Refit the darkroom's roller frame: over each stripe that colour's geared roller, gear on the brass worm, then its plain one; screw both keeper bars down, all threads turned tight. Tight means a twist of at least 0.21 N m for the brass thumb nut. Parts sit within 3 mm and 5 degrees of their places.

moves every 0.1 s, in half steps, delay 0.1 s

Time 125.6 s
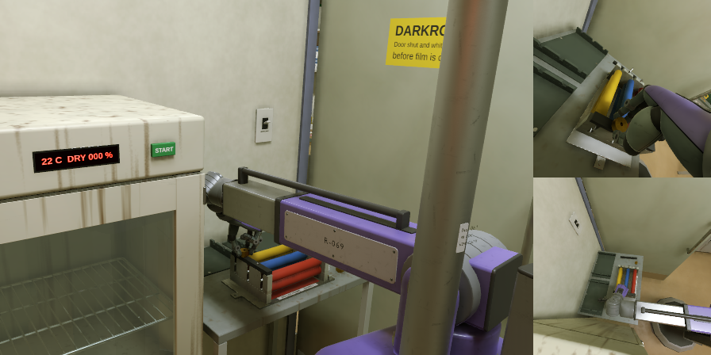C515 R488639549501600501586499552016t512530621i525560622m504563622r492529564l483531556e483588512

R504498499
R502498499500500500500
hold
R503498498
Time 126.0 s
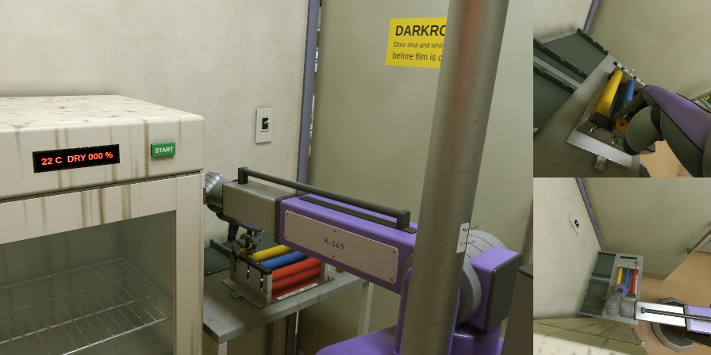C515 R488639549501600501585499553017t514530621i523560622m503563622r492529564l483531556e483588512

hold
Rt510525490i498487496m502488495
R505498497498504501500t503508498i499496499m501497499r500500499
R507498495497506502500t500499500i500501500m499500500r500500499
R508498497m499500500r499500500
Ri499500500m499501500r499500500
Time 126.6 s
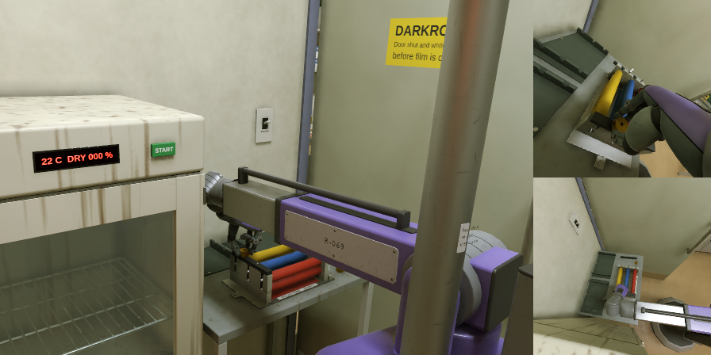C515 R488639549500600500586500552019t514528622i524562623m504564623r492529564l483531556e483588512

R503498498t500500499i499499500r500500499
Rt500498499i499501500m500504500r500500499
R502498499500500503500t500495499i500509500m501507500r500500503l500500502
R502496499t500492500i500509499m502511500l500500508
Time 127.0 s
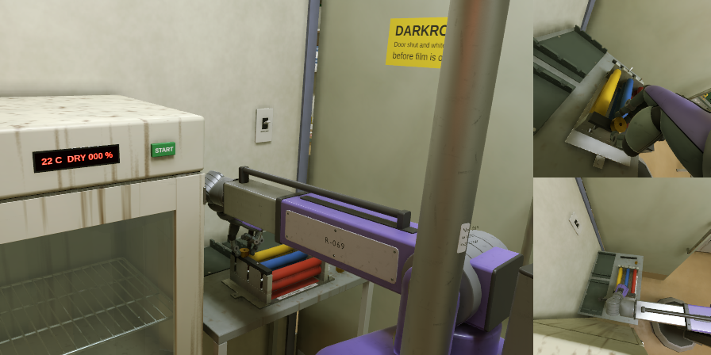C515 R489639549500600500586500551024t514526621i523564623m503565623r492529565l483531556e483588512

R503490500i500511499m502510500r500502509l500499508
R503482500t500497501i501505500m502506500l500500506
R503472500m502501500r500500505
R506466501m501499500r499501503l500500502
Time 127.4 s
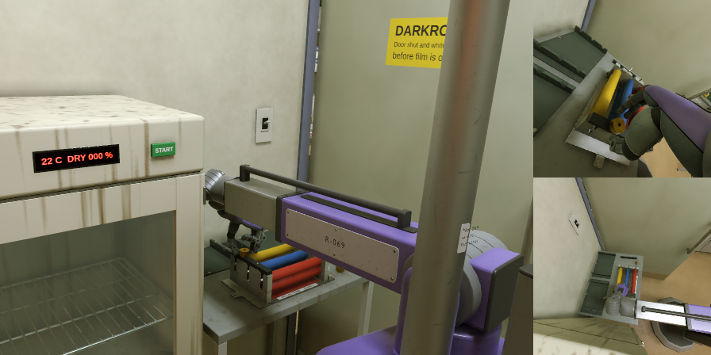C515 R488638549499600499586501551043t514519621i523576623m505577623r492530573l483531564e483586512

R517466507506498501500t501501500r499501504l499502506
R534472520512498503500
R561486537521496505500
R582498552526496506500
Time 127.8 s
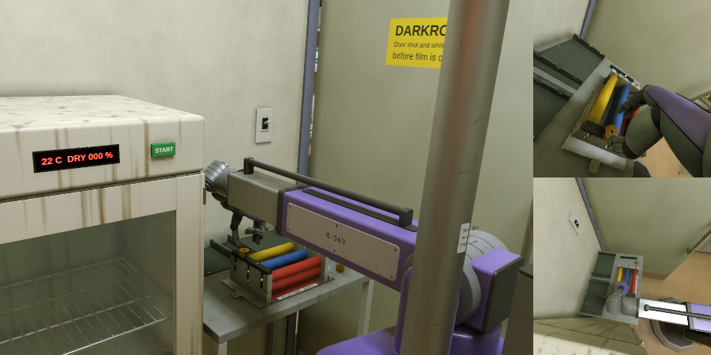C515 R491632551498600503586500551041t515519622i524576623m506576623r491531578l482532569e486582512

R593506559526494506500
R597506564526494506500
R596506566522494504500
R598506568518494502500
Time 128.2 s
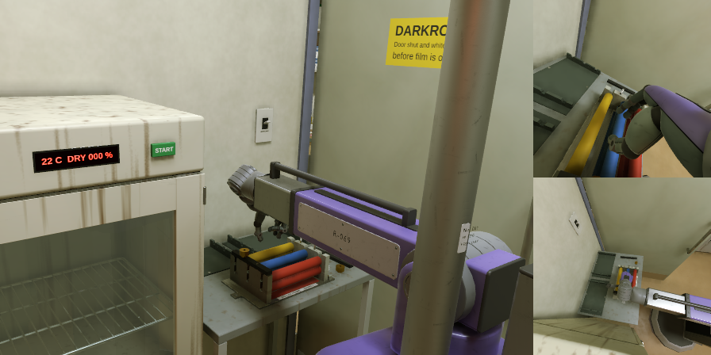C515 R508632562493598519584495554041t515519622i524576623m506576623r491531578l482533570e503585514

R598508568514494500500
R596508566510494500500
R598506568504494499500
R596506569499494498500
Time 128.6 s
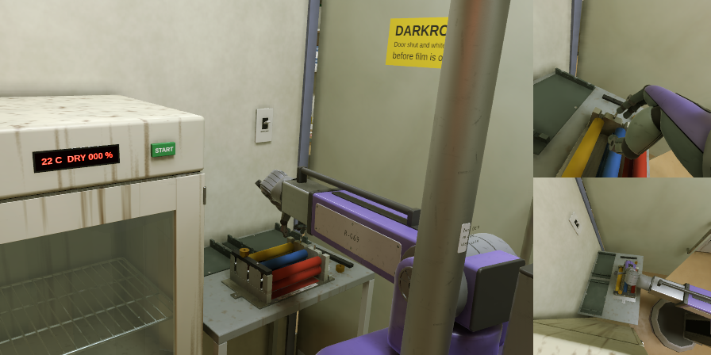C515 R526634576492596528582490557041t515519622i524576623m506576623r491531578l482533570e520588520

R597506571494494495500
R597508571489494495500
R594516570485494496500
R588530565482494496500
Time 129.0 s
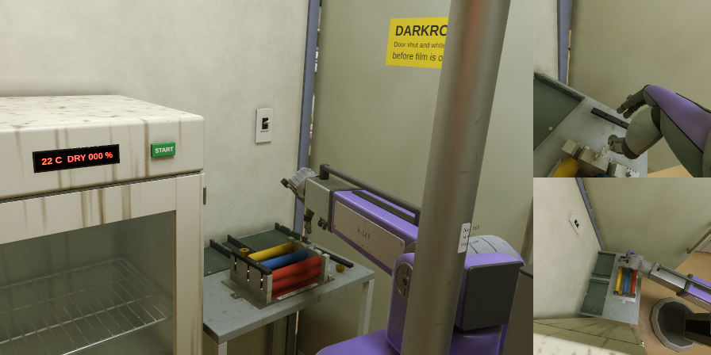C515 R545636590492597524579491561041t515519622i524576623m506576623r491531578l482533570e536589534

R570556553480494492500
R549574538480494492500
R527576520482496496500
R510560507486498498500
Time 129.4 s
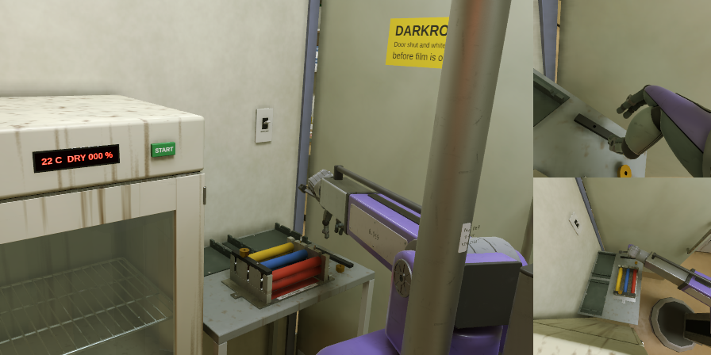C515 R559646600495599510576497565041t515519622i524576623m506576623r491531578l482533570e547595550

R502534499
hold
R500500497
hold
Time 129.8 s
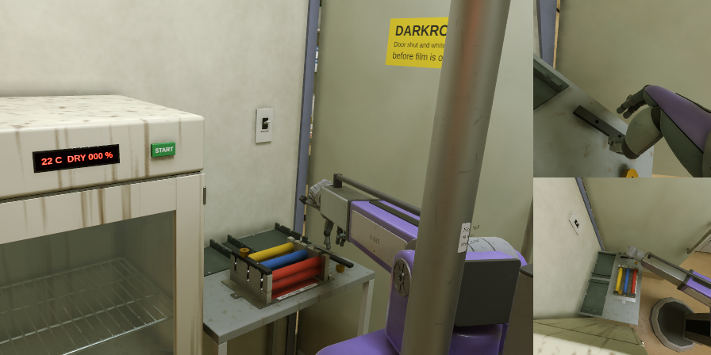C515 R561654601496600504575500566041t515519622i524576623m506576623r491531578l482533570e548601554

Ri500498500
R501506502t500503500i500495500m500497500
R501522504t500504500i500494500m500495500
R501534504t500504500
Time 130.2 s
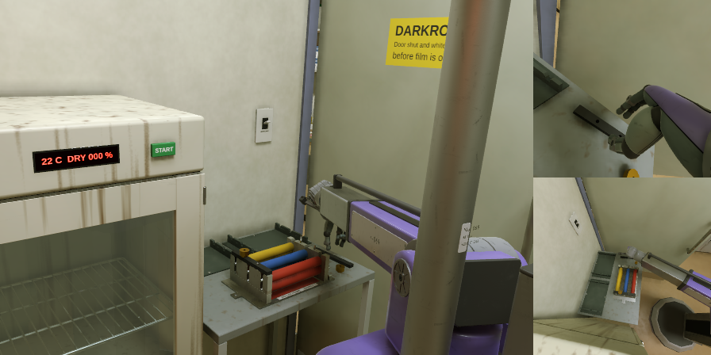C515 R561655602496600504575500566038t515521622i524572623m506574623r491531578l482533570e548601554

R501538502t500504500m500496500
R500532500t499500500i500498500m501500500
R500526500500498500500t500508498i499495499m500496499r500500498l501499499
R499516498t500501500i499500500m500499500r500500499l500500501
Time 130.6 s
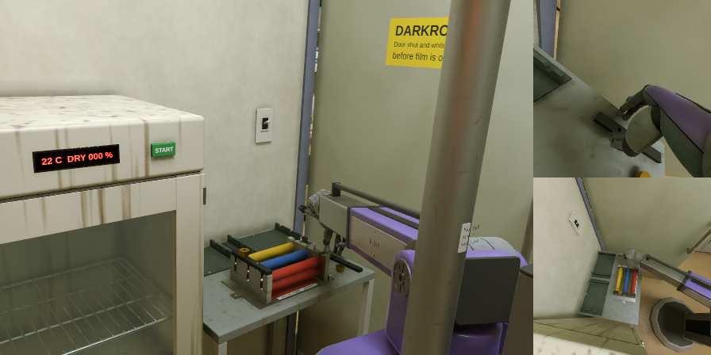C515 R560663602496600504575500566030t515524622i524569623m506570623r491531578l482533570e548608555

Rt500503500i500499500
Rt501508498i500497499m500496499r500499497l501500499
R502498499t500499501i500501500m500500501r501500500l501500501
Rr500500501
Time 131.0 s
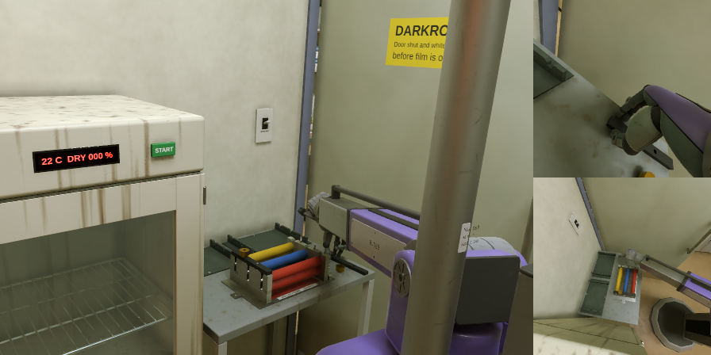C515 R560664602496600504575500566020t516531621i523565622m506567622r491531577l482532569e548610555

Rr500500501
R502496499m500502500
R502490499m500502500
R502482499
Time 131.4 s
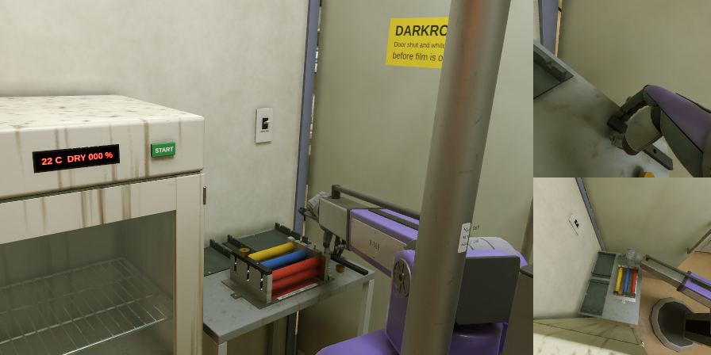C515 R560664602496600504575500566027t515526622i523568623m506569623r491531579l482532570e548609555

R500470497
R504464495502502499500
R510462486507502500500
R520468476510502500500
